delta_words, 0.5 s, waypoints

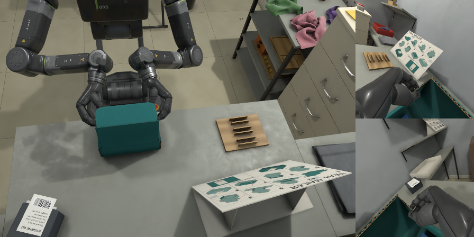R -200 835 469, 47 45 -76, -85 -1 -53, 0, tips 16 39 124, 21 54 125, 4 52 126, -12 49 121, -27 49 109. L 0 834 503, -18 45 -87, -98 2 21, 0, tips 16 -42 124, 21 -58 126, 4 -55 126, -12 -51 120, -28 -51 109. Base. Camera 1800, 8 86 51, 100 -9 0

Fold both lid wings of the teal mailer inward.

R left 3 down 32 away 37 tipnear 5 tipright 1t499517494i499491497m501492496r500500500l500501500 L left 12 down 33 away 37 tipnear 6 tipright 1t500485494i499512495m500505498r500502499 B500500500
